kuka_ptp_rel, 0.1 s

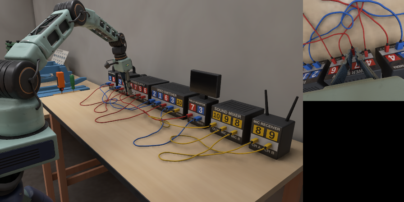R joints -38 55 -10 59 1 56 33, 629 358 68, 22 0 -98, 0 100 0, 11. Torso joints 315. Base. Camera -70 -751 415, 59 75 -30, 79 -61 0

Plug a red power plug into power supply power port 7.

PTP_REL {A1 0.08, A2 0.15, A3 0.00, A4 -0.34, A5 0.01, A6 0.17, A7 -0.05}
GRIP(0.0)
